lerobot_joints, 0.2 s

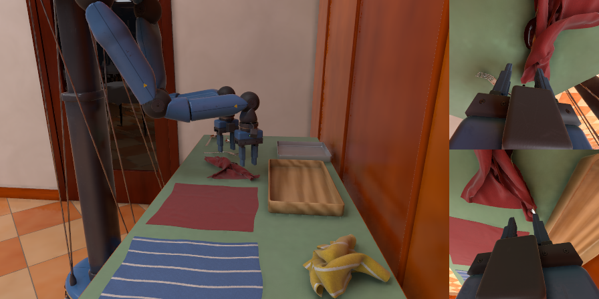R joints -23 20 75 0 -95 -93, 519 -30 69, 0 0 -100, 90 44 0, 36. L joints -12 -2 103 0 -101 -41, 414 143 70, 0 0 -100, -80 -60 0, 50. Torso joints 728. Base. Camera 597 -1183 468, -14 95 -29, 99 14 -1
{"right_j1.pos": -22.9, "right_j2.pos": 19.7, "right_j3.pos": 75.1, "right_j4.pos": 0.0, "right_j5.pos": -94.8, "right_j6.pos": -93.0, "right_grip.pos": 38, "left_j1.pos": -12.2, "left_j2.pos": -2.2, "left_j3.pos": 103.3, "left_j4.pos": 0.2, "left_j5.pos": -101.2, "left_j6.pos": -40.9, "left_grip.pos": 53, "t1.pos": 728.5, "forward.pos": 0.0, "left.pos": 0.0, "turn_left.pos": 0.0}

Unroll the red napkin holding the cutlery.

{"right_j1.pos": -24.0, "right_j2.pos": 16.4, "right_j3.pos": 79.8, "right_j4.pos": 0.0, "right_j5.pos": -96.2, "right_j6.pos": -83.5, "right_grip.pos": 38, "left_j1.pos": -10.9, "left_j2.pos": -4.0, "left_j3.pos": 104.7, "left_j4.pos": 0.2, "left_j5.pos": -100.9, "left_j6.pos": -43.7, "left_grip.pos": 53, "t1.pos": 728.5, "forward.pos": -0.1, "left.pos": 0.0, "turn_left.pos": 0.0}
